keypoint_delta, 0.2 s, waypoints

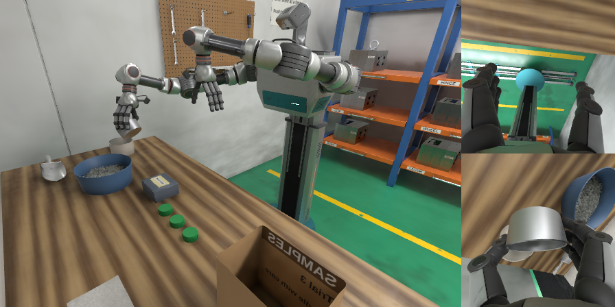R -446 339 1013, -3 92 -38, -9 -38 -92, 88, tips 0 -56 145, 23 46 147, 0 49 146, -23 46 147. L -100 219 957, 0 100 0, -68 0 73, 126, tips 0 76 145, 23 -74 147, 0 -74 147, -23 -74 147. Base. Camera 481, 0 42 91, 100 -1 0

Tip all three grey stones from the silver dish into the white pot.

R484504507525492466505494501t500514501i500492500m500489500r500492500 L500500500
